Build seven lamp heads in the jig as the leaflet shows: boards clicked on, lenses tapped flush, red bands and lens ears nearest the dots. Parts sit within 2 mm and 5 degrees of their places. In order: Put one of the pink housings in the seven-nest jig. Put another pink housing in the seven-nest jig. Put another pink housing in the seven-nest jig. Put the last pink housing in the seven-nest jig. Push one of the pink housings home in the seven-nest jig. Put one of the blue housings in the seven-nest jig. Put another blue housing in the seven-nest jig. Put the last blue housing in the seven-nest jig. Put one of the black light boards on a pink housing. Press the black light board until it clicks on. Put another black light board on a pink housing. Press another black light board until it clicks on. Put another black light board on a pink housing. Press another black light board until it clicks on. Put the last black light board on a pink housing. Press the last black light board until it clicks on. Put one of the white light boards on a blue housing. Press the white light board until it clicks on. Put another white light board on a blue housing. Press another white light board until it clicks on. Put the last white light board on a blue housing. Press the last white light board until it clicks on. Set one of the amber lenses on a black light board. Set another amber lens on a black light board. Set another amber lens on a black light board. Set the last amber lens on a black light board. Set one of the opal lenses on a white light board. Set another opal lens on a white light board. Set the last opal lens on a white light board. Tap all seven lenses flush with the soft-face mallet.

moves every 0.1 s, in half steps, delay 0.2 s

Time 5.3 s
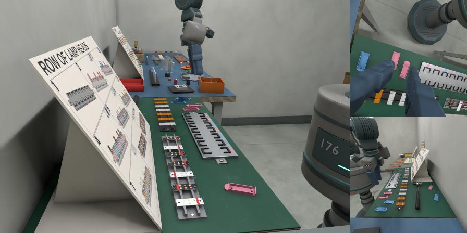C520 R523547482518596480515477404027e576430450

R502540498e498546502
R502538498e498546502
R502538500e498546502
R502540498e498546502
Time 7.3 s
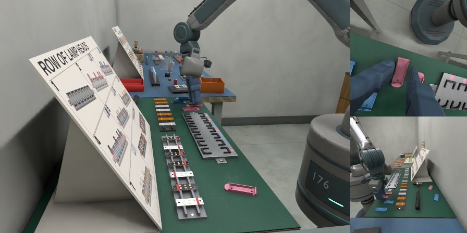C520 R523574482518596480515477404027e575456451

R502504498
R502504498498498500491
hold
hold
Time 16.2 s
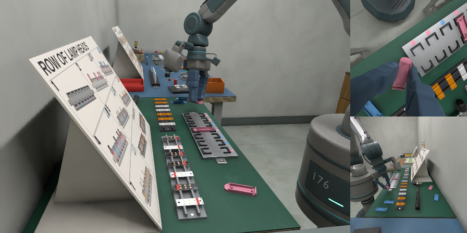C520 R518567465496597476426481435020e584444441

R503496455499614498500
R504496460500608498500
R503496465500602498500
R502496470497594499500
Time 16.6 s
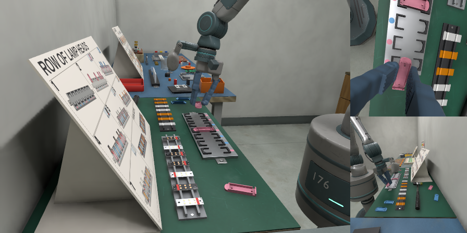C520 R519567455481597488404483521020e592436431

R501498474497590499500
R501496479497586500500
R503496481496586499500
R503498485496586500500
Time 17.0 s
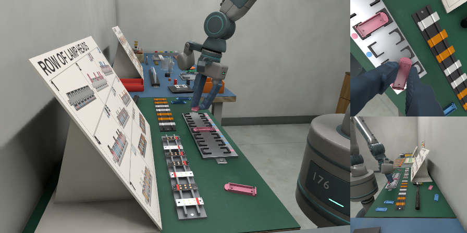C520 R519567449478598502437485577020e594434424

R502504490498566499500
R502510494500536500500
R502518498500514500500
R504526498
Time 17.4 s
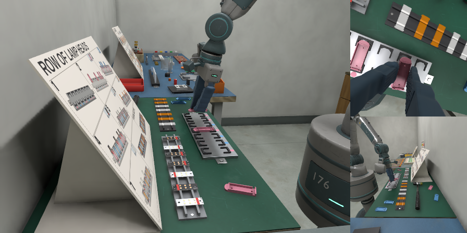C520 R519567446482598511484486598020e593434422

R502520498
hold
hold
R504496498500502500500
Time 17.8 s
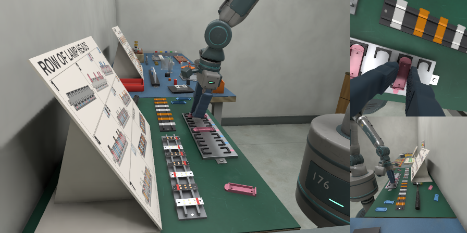C520 R519572446482598511487486598020e590436422

hold
hold
R502502500
R504506498500502500500
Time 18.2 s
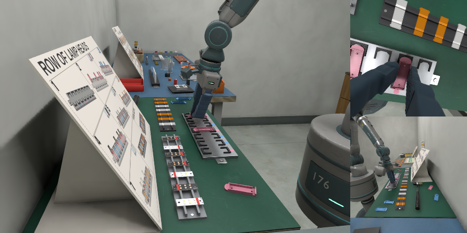C520 R519572446483598511488486598020e590436422

R504508498
R502504498
R502500500
R502498500
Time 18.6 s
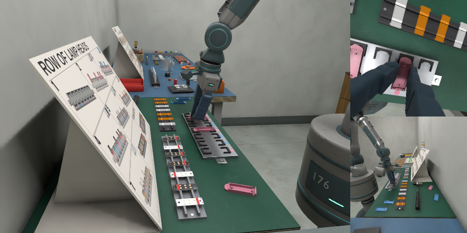C520 R519573446483598512488486598020e589436422

R504498502
R506498503
R506500503
R504500500
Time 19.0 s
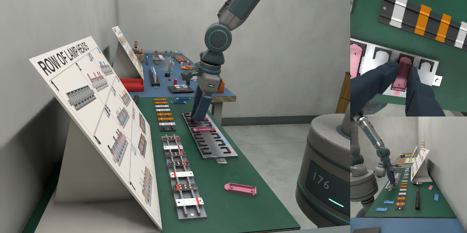C520 R519574446483598512488486598020e589437423

R504502498
R502500498
hold
hold
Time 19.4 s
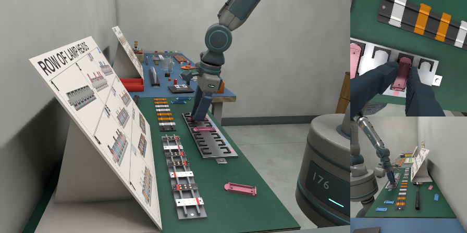C520 R519574447483598512488486598020e588437423

R502498498500500500505
hold
hold
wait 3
R502494500
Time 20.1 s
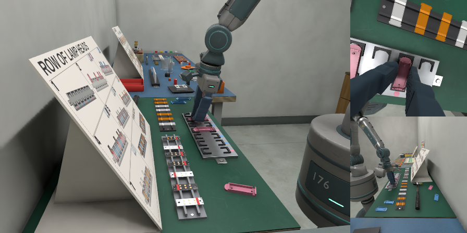C520 R519574447483598511488486598024e588437423

R502492502
R502480502
R502466500
R503460490500488502503
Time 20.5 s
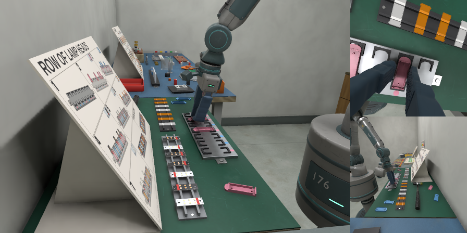C520 R519574447483598511488486598025e589437423

R506466478500468500500
R509478457502440500500
R515488434504414501500
R519494407504400501500
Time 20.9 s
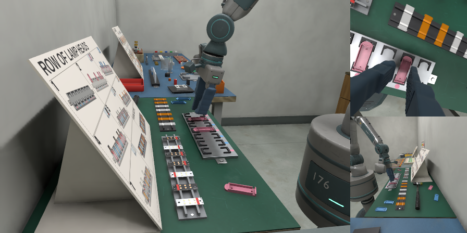C520 R520567444481598509474486596027e594434421

R522498383502394501500
R526498356502392501500
R529498336500392503500
R533496323499392503500
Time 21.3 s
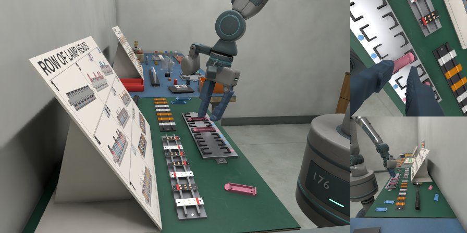C520 R523566424479598496418484555028e598431416

R533498319499392503500
R532498323498392502500
R529498333496392502500
R527498354495392503500
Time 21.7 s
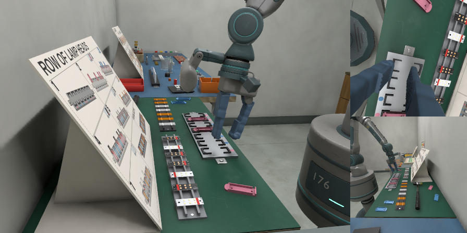C520 R530566384487598482406482472028e600431404

R522496376495392502500
R519496405494400501500
R513498430494412500500
R509502456496436501500
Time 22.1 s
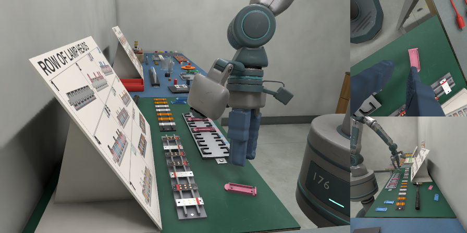C520 R534566360500597477443481420028e596433397

R505510478496466500500
R502516493496488499500
R502524501
R501520502
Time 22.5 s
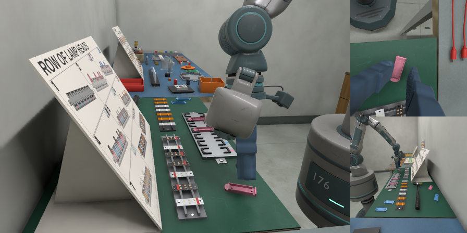C520 R536568352509597476478478405028e591436391

hold
hold
hold
hold
